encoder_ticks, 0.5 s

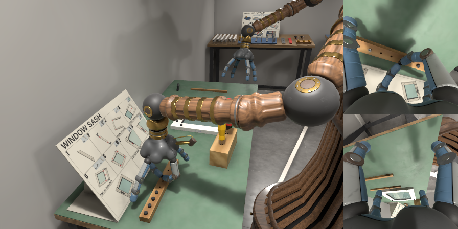R joints 103 81 -121 118 85 -55 -101, 418 -483 79, 12 32 -94, -42 87 24, 195, tips 0 -109 179, 110 0 179, 0 110 179, -110 0 179. L joints 66 64 -98 84 64 -80 -7, 673 475 34, 0 0 -100, -88 48 0, 7, tips 0 13 162, 133 0 167, 0 -14 162, -134 0 167. Torso joints 468. Base. Camera 442 1147 653, 23 -86 -46, -97 -23 -6
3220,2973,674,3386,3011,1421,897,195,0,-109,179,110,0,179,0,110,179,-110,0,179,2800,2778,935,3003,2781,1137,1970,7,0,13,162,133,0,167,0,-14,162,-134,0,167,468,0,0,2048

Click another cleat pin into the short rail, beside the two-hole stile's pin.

3219,2972,673,3383,3010,1422,896,195,0,-109,179,110,0,179,0,109,179,-109,0,179,2747,2785,942,3066,2780,1102,2075,0,0,11,161,122,0,174,0,-10,160,-121,0,174,469,0,0,2048
